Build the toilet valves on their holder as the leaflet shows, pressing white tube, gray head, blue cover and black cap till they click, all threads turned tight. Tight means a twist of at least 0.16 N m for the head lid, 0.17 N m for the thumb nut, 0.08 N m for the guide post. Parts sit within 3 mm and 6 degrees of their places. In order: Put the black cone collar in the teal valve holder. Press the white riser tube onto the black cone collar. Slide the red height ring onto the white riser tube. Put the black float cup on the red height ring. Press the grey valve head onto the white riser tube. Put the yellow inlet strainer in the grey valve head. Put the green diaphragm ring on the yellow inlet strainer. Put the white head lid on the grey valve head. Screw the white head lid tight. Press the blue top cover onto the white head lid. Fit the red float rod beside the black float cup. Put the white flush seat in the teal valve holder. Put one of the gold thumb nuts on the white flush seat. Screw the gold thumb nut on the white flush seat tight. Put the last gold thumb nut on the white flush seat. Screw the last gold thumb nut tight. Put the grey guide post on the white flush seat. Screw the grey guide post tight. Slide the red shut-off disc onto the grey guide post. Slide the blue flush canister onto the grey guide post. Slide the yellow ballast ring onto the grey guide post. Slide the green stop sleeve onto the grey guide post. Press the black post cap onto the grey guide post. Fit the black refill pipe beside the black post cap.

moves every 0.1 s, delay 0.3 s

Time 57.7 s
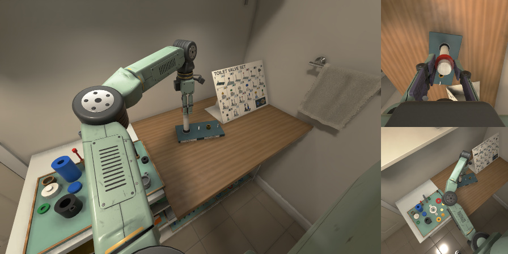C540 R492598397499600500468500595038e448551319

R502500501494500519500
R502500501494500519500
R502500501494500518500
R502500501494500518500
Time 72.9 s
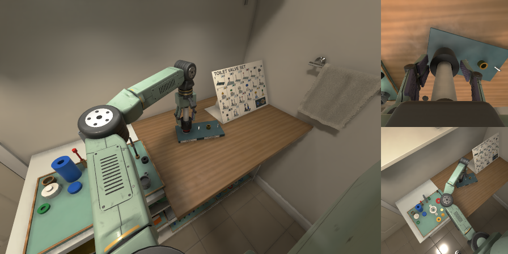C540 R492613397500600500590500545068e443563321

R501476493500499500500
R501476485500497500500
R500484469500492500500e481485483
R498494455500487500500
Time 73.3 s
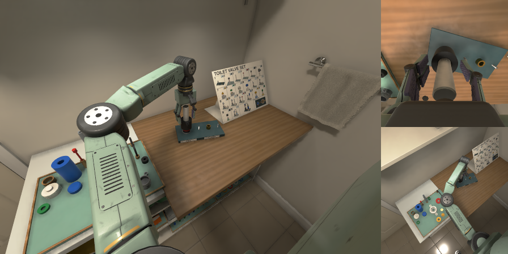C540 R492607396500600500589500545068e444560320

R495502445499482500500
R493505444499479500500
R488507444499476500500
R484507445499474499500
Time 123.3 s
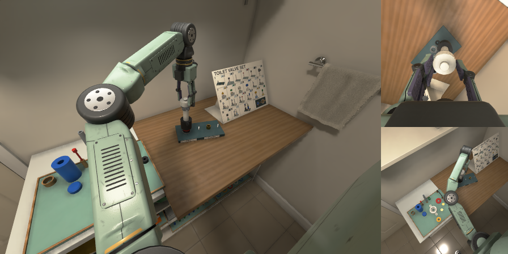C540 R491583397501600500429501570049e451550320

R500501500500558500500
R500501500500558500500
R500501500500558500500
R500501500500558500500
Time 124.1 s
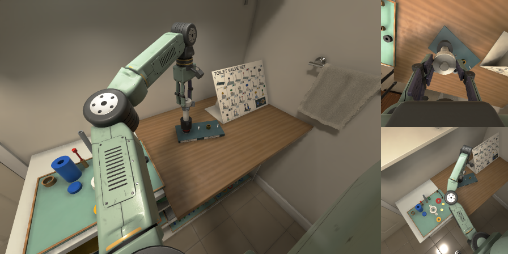C540 R492583397500600499577500564049e452553322

R500501500500554500500
R500501500500536500500
hold
hold
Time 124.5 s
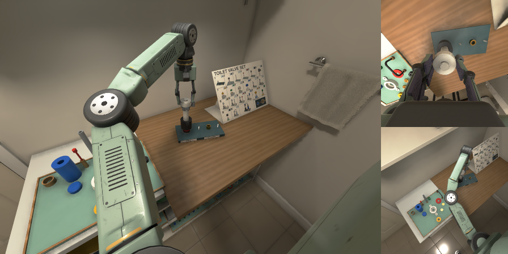C540 R492583397500600500599500490049e452553322

hold
R500501500500489500511
R500501500500476500500
R500501500500462500500
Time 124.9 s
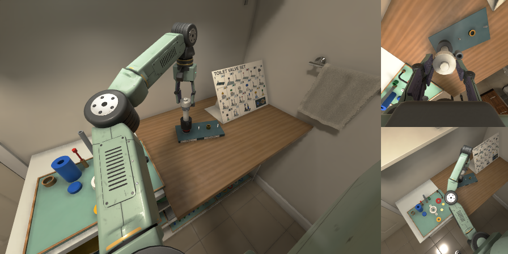C540 R492583397500600500597500477049e452553322

R500500500500451500500
R499499500500446500500
R499499500500445500500
R500499500500444500500
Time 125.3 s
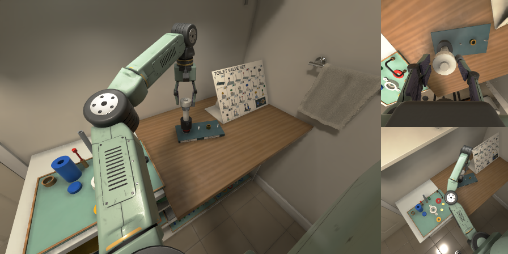C540 R492584397500600499597500526060e452553322

R500500500500444500500
R500500500500444500500
R500500500500445500500
R500500500500445500500
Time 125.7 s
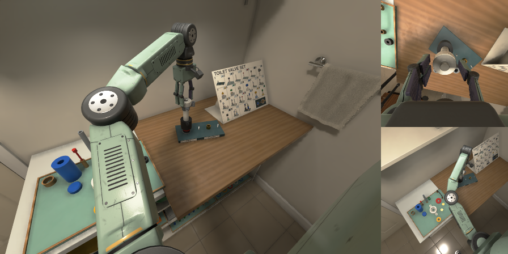C540 R491584397500600499548501588060e452551321

R500500500500445500500
R500500500500446500500
R500500500500445500500
R500500500500445500500e500490495
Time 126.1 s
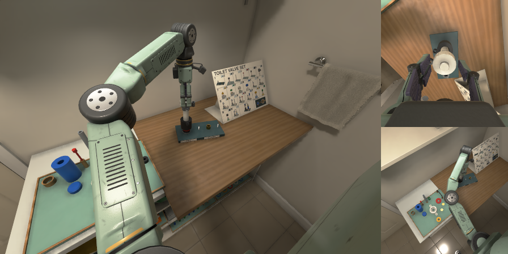C540 R491584397501600499471501596060e452549320

R500500500500447500500
R500500500500467500500
R500500500
hold
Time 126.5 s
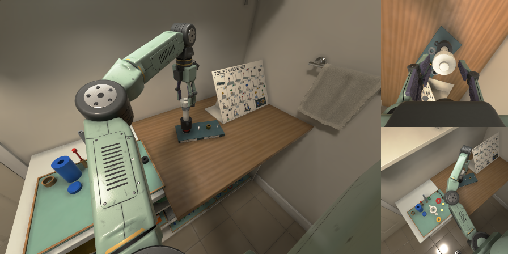C540 R491584397501600500412501548060e452545319

hold
R500500500500510500485
R500500500500522500500
R500500500500536500500
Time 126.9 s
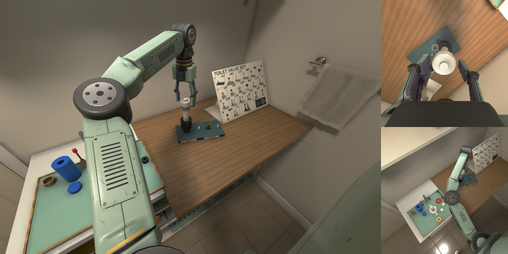C540 R491584397501600500408501538060e452545318

R501500500500545500500
R500500500500549500500
R500500500500551500500
R500500500500552500500
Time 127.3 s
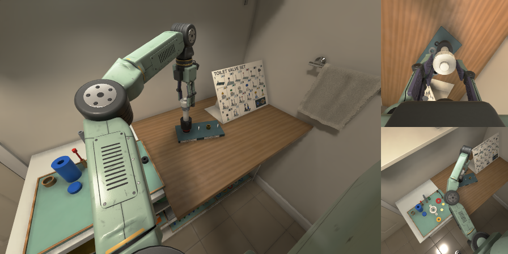C540 R491584397501600500434501575049e452547319

R500500500500551500500
R500500500500550500500
R500500500500551500500
R500500500500551500500
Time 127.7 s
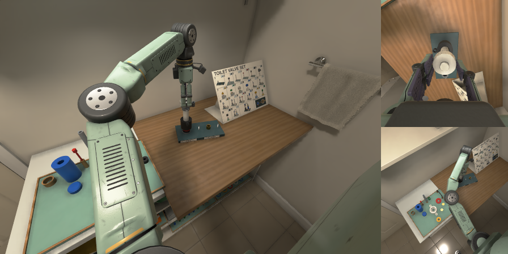C540 R492584397500600499502501600049e452549320

R500500500500552500500
R500500500500551500500
R500500500500548500500
R500500499500533500500
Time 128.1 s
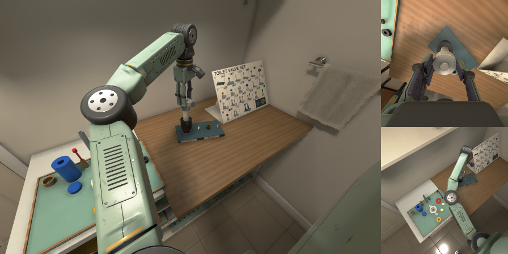C540 R492584397500600499568501573049e452551321

R499500501500515500500
hold
hold
R499500502501501501512
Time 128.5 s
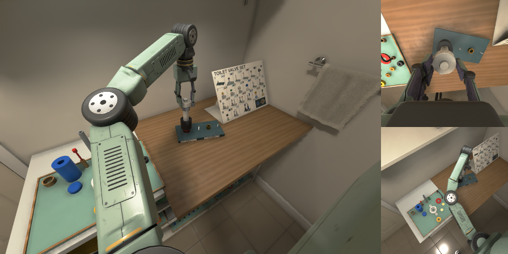C540 R492584396500600499593500537050e451552322

hold
R499500500500501500500
R500500499
R500499500
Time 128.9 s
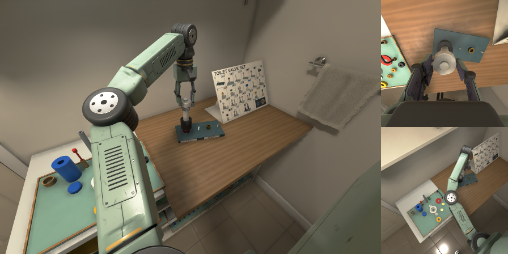C540 R492584397500600499593501536057e452552321

R500491500
R499481499
R492475494
R484476487500499500500
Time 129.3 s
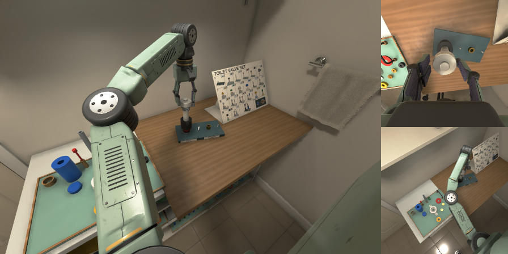C540 R491583397500600499593500536062e452551321

R471487477500497500500
R463501468500497500500
R458511464500496500500
R459516463499496500500
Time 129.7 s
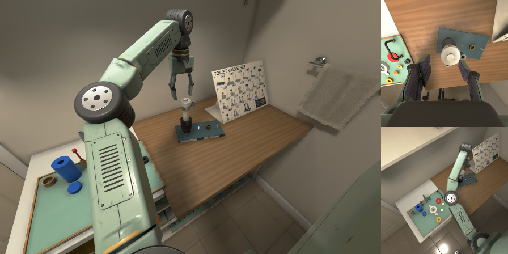C540 R485574391500600500593500537061e447547317

R461519463499495500500
R460520462499495500500e459504458
R461520462499495500500e464499454
R461519462499494500500e467503454
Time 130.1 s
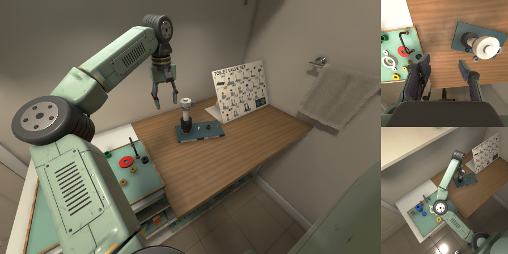C540 R468580376499600500590501543062e427550303

R461521461499494499500e469510454
R462521463499494499500
R460521463499494500500
R460521464500494500500e480507451
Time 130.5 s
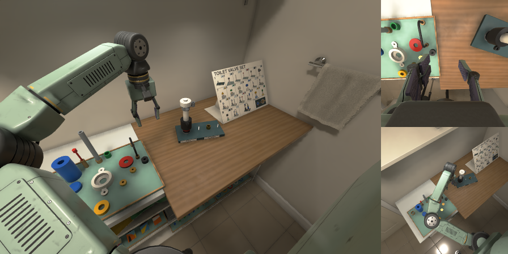C540 R452588361500600500587500550061e412552284

R459521465500494500500e486499449
R458521465499494500500e489501450
R459520467499495500500
R458521469500495500500
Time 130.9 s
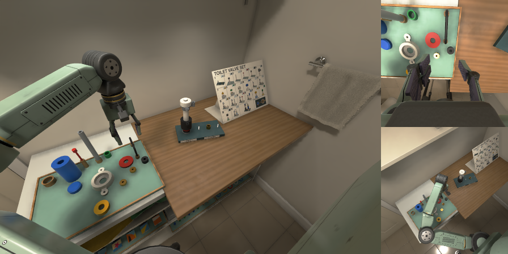C540 R435597345500600500582500557062e404555263

R456521470500495500500
R454521471500495500500
R454521474499495501500
R453522477499496501500
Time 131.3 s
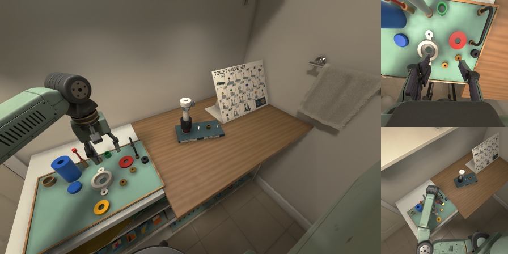C540 R418605332500600500578500563062e400561245

R455522480500497500500
R458522483500497500500
R469521489
R480518494500499501500
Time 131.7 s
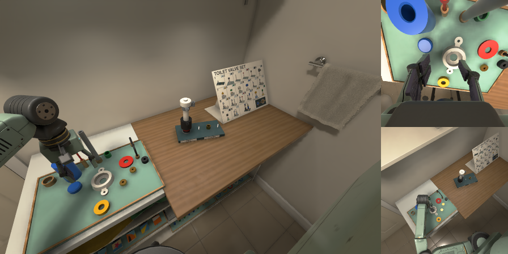C540 R398615322500600500574500568061e400567233

R491511497
hold
R500500500
hold
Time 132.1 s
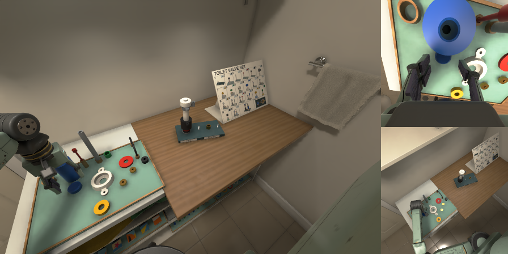C540 R389622318500600500572500569061e399572229

hold
R500505501
R499511501
R499515501
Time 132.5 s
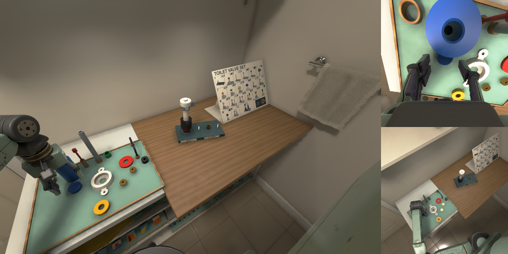C540 R388622318500600500572500569061e399572229

R499516500
R500515500
R500511500
R500506500
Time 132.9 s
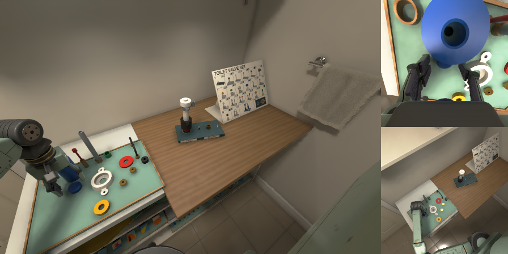C540 R388627319500600500572500569061e399574229

hold
hold
hold
R500500500500500500470
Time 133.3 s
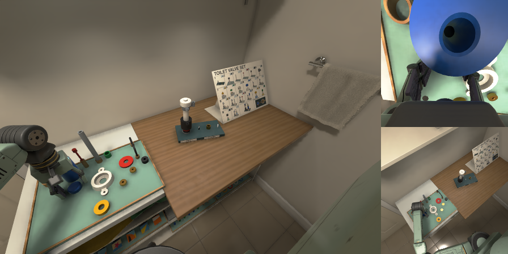C540 R388630319500600500572500569062e399576229

hold
hold
hold
hold
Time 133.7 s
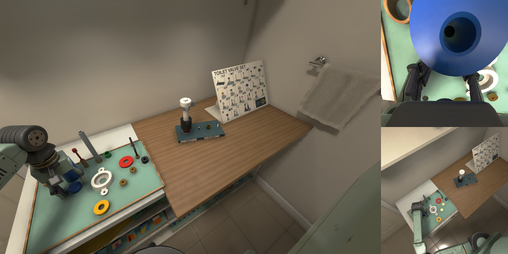C540 R388630319500600500572500569062e399576229

hold
hold
hold
hold
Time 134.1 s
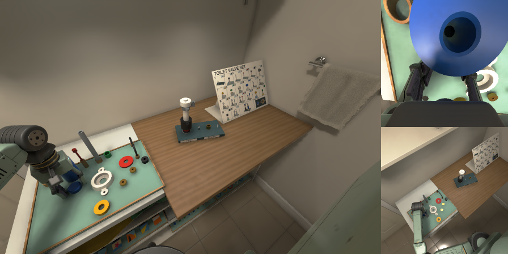C540 R388630319500600500572500569047e399576229

hold
hold
hold
R500495500
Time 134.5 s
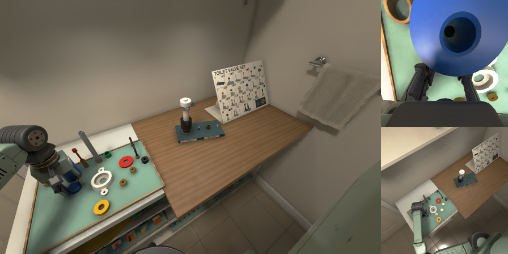C540 R388630319500600500572500569042e399576229

R500486500
R502476501
R506470502
R516470506
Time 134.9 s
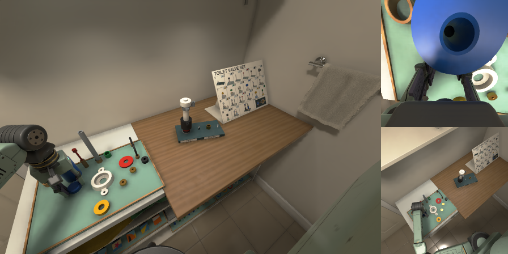C540 R388628319500600500572500569042e399574229

R530471511
R542474516
R547477520
R547480523
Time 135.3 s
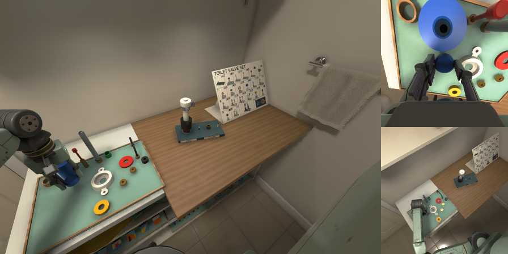C540 R395616321500600500572500569042e400568232

R546480526
R546480528
R543481529
R543480531
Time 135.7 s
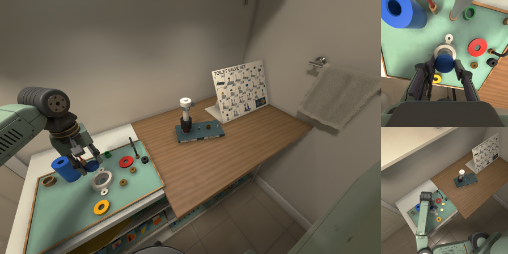C540 R415606331499600500572500569042e400561243

R542480533
R541480534500500500500
R540481534
R539480535
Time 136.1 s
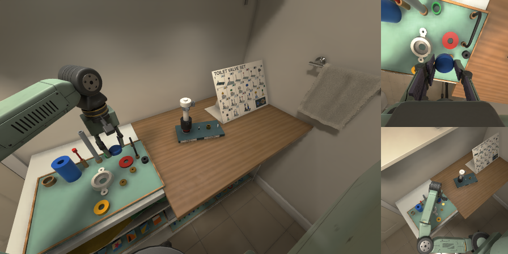C540 R432598343500600500572501569041e403554260

R539480536
R539480537
R538481537
R538480537
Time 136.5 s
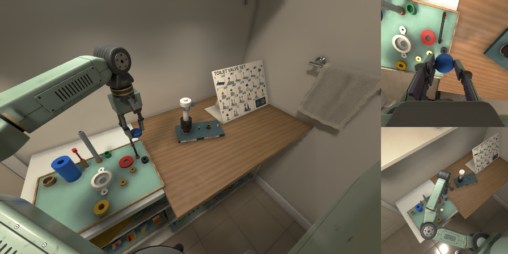C540 R449590358500600499572501569041e412548279

R538480537
R538481537
R539480537
R539480536
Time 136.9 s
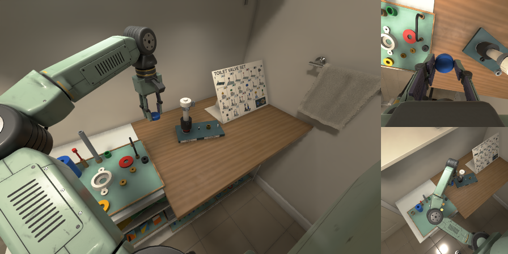C540 R465581373500600499572501569041e425544296

R539482535
R537487532
R532494527
R523503520
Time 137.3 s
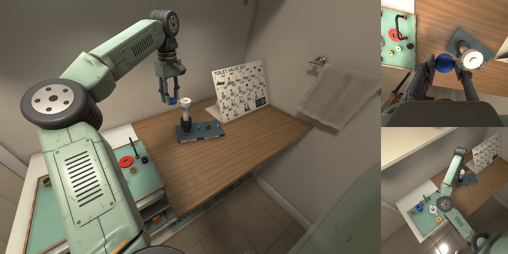C540 R481573388500600499572501569041e444541312

R512513511
R503514504
R500508501
hold
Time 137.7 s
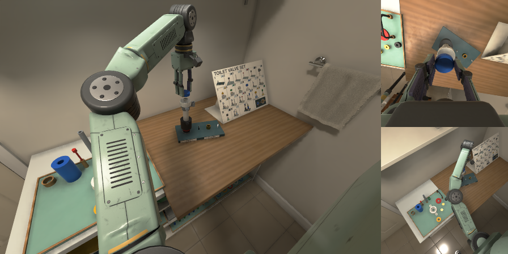C540 R492574397499600499572501569041e457543319

hold
R499501499502500499500
R498503499504500498500
R498505499503500498500
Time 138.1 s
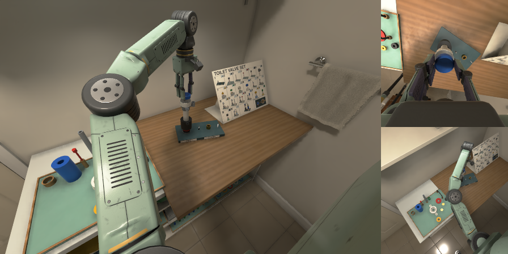C540 R492576397500600500572501569041e456543320

R499507499
R501506500
hold
hold
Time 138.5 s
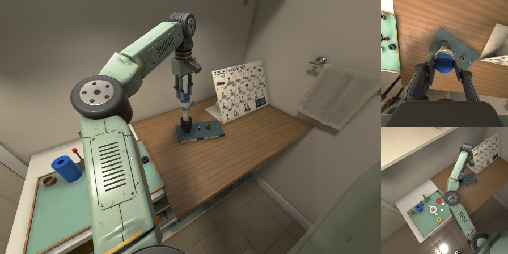C540 R491578397502600503572496569041e451544318

hold
R499507500
R499513500
R500515500
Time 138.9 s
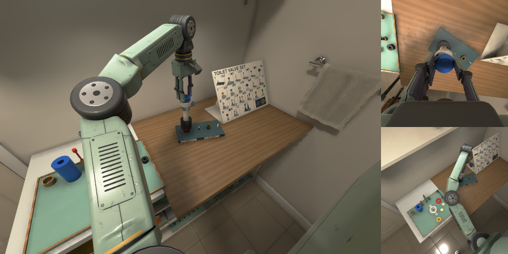C540 R491578397502600503572497569041e451544318

R500517500
R500518500
hold
hold
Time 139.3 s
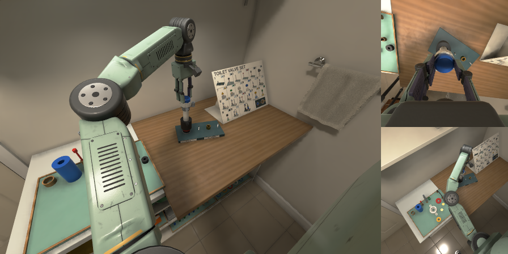C540 R491580397502600505572496569041e450545318

R500511500
R500504500
R500501500
R500499500
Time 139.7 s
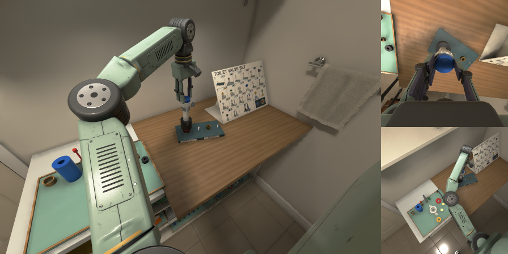C540 R491580397502600505572495569041e450545318

R500498500
hold
hold
R500498500499500501513
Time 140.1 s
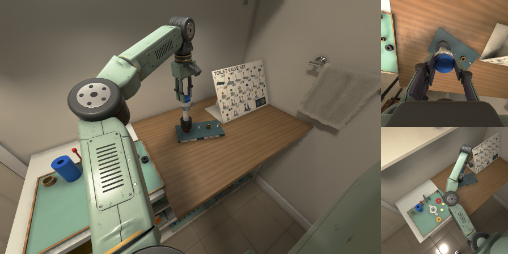C540 R491579397502600504572495569041e450545318

hold
hold
hold
hold
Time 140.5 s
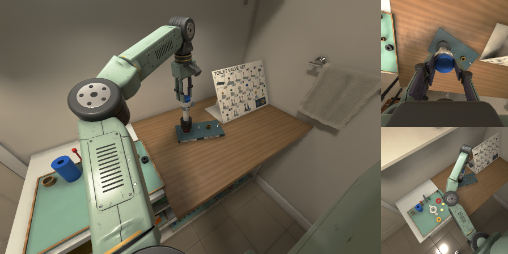C540 R491579397502600504572496569046e450545318

hold
R500496499
R500487499
R493483496500498500500
